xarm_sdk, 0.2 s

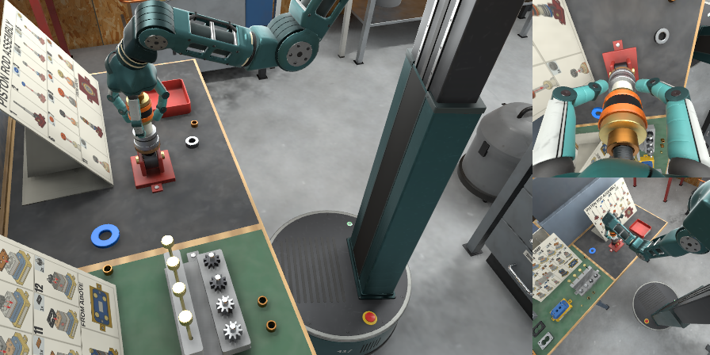R 549 95 1001, 0 0 -100, -92 40 0, 49, tips 0 -31 153, 29 16 153, -30 17 152. Camera 340 833 1609, -6 -68 -73, -100 4 4
arm.set_servo_cartesian([548.8, 95.4, 1000.8, -179.7, 0.0, -113.7])
arm.set_gripper_position(284)
arm.move_thumb(0.0, -31.2, 152.8)
arm.move_index(28.6, 16.5, 152.6)
arm.move_middle(-30.2, 17.4, 152.3)

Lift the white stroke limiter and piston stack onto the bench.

arm.set_servo_cartesian([548.9, 95.4, 1000.9, -179.8, 0.0, -113.7])
arm.set_gripper_position(228)
arm.move_thumb(0.0, -25.2, 152.8)
arm.move_index(23.6, 13.5, 152.6)
arm.move_middle(-26.2, 15.4, 152.3)
